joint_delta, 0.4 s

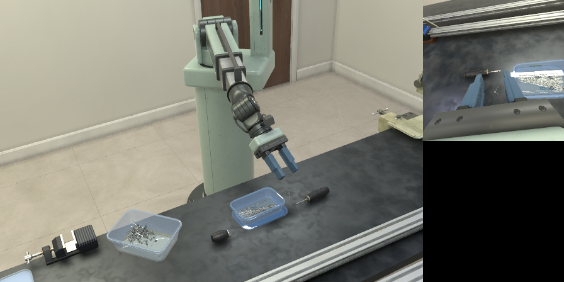R joints -26 87 80 80 35 -41 136, 750 430 84, 49 65 -58, 79 -61 -1, 40. Camera 1733 593 792, -80 -31 -52, -32 94 -7

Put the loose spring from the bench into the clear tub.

R468468489489342601706500
